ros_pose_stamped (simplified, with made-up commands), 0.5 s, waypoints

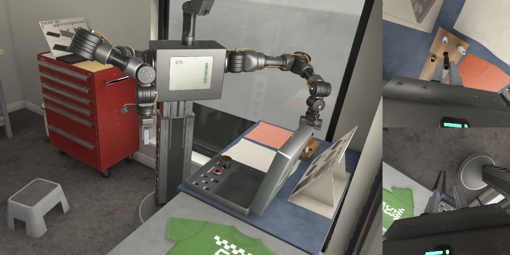R 399 -268 233, 0 0 -100, -100 0 0, 34. L 308 625 99, 0 0 -100, -58 -81 0, 14. Base. Camera 1596 -469 916, -84 28 -45, 29 96 7
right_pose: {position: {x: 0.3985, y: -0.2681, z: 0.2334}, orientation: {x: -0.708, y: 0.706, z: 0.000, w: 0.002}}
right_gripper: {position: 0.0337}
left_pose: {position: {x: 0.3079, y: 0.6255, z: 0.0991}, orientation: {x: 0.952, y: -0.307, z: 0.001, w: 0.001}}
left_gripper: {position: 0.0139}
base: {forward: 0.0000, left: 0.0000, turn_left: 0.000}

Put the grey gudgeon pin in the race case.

right_pose: {position: {x: 0.3987, y: -0.2680, z: 0.2337}, orientation: {x: -0.708, y: 0.706, z: 0.000, w: 0.002}}
left_pose: {position: {x: 0.3256, y: 0.5600, z: 0.1311}, orientation: {x: 0.931, y: -0.365, z: 0.001, w: 0.000}}
left_gripper: {position: 0.0089}
